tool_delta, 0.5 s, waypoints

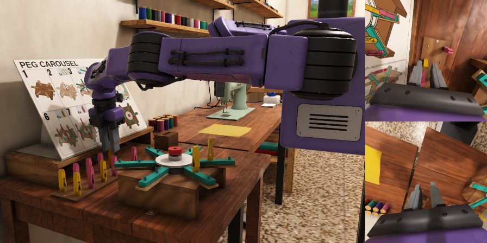R 126 130 1092, 0 100 0, 7 0 -100, 24. L -219 271 918, 6 99 10, 89 0 -45, 24. Base. Camera 346, 0 21 98, 100 1 0

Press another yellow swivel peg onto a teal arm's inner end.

R500501500500500500500 L498499515500500500480 B500500501
